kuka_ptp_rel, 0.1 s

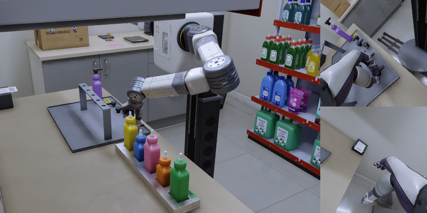R joints 97 85 -70 109 -96 81 -156, 491 -435 325, 0 0 -100, 100 0 0, 96, tips 15 -12 123, 21 106 124, 4 106 125, -13 107 122, -28 104 102. L joints 74 72 -101 125 103 -47 -59, 341 197 33, 0 0 -100, 15 99 0, 20, tips 15 -28 125, 24 -63 126, 7 -63 126, -10 -41 66, -21 -39 60. Torso joints 750. Base. Camera 792 1346 640, -40 -83 -39, -90 43 1

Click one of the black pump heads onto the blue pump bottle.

R: PTP_REL {A1 0.00, A2 0.10, A3 0.01, A4 0.04, A5 0.05, A6 -0.03, A7 -0.05}
L: PTP_REL {A1 0.21, A2 0.24, A3 0.14, A4 0.33, A5 0.04, A6 -0.23, A7 0.20}
L: GRIP(3.1)
L: SET_thumb({thumb_x 0.0, thumb_y -7.9, thumb_z -3.2})
L: SET_index({index_x -1.1, index_y 3.5, index_z -1.3})
L: SET_middle({middle_x 0.0, middle_y 3.5, middle_z -2.2})
L: SET_little({little_x 0.9, little_y 0.0, little_z -0.2})
